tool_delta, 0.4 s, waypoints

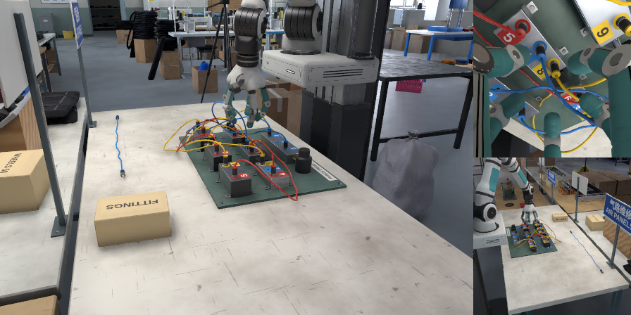R 22 298 1012, -4 99 15, -33 -15 93, 61, tips 0 -44 148, 34 -11 146, 21 29 147, -21 29 146, -34 -11 146. Base. Camera 437, 0 39 92, 100 0 0

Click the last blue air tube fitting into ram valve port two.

R553589482491498448495t500508499i500500500m500500500r499500500l500500500 B500500500
